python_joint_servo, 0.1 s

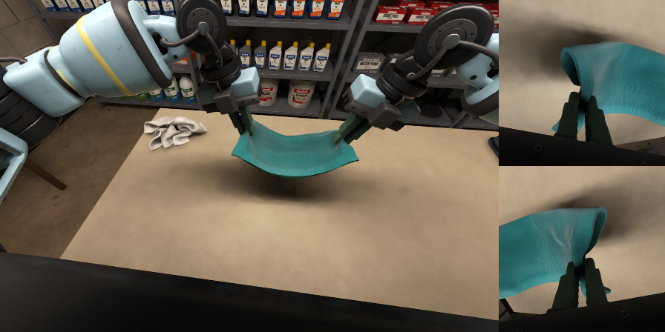R joints 114 43 -77 102 -79 86 62, 505 -153 1037, 2 32 -95, -5 -95 -32, 10. L joints 114 28 -77 95 -82 86 65, 509 55 1038, -1 -32 -95, -4 -95 32, 10. Torso joints 427. Base. Head 7 52. Camera 177 9 1330, 62 7 -78, 12 -99 0
right.servo_j([1.996, 0.757, -1.351, 1.772, -1.373, 1.498, 1.082])
right.gripper.move(0.010)
left.servo_j([1.986, 0.493, -1.336, 1.654, -1.424, 1.506, 1.133])
left.gripper.move(0.010)
torso.move(0.427)
base.move(0.000, 0.000, 0.000)
head.move(0.120, 0.902)

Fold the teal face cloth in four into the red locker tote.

right.servo_j([1.995, 0.758, -1.351, 1.773, -1.373, 1.498, 1.081])
right.gripper.move(0.006)
left.servo_j([1.986, 0.492, -1.336, 1.654, -1.424, 1.507, 1.134])
left.gripper.move(0.005)
base.move(-0.002, -0.013, 0.000)
